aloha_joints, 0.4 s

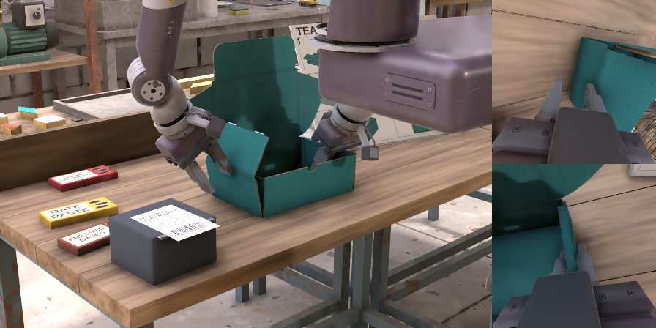R joints -14 40 79 53 18 -23 -7, 466 -116 25, 52 1 -86, 5 -100 2, 14. L joints 13 47 55 59 57 40 -62, 441 153 69, 4 -55 -83, 4 -83 55, 38. Torso joints 858. Base. Camera -585 819 493, 77 -55 -31, -58 -81 0
[0.228, 0.827, 0.960, 1.031, 1.000, 0.702, -1.082, 0.40, -0.243, 0.690, 1.373, 0.931, 0.308, -0.403, -0.125, 0.15, 0.858, 0.000, 0.000, 0.000]

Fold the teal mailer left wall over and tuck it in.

[0.230, 0.826, 0.957, 1.031, 0.998, 0.710, -1.081, 0.40, -0.256, 0.726, 1.370, 0.913, 0.338, -0.444, -0.146, 0.09, 0.858, 0.000, 0.000, 0.000]
